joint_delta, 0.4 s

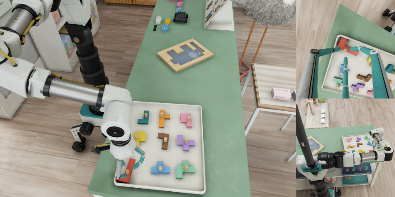R joints 56 89 -75 97 87 -71 -76, 404 -643 875, -1 0 -100, 9 100 0, 38, tips 0 -25 199, 22 13 199, -22 13 199. Torso joints 412. Base. Camera 573 -977 1660, -15 65 -75, 98 19 -3

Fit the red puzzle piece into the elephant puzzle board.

R485494490491496525498476t500513500i490494500m511494500
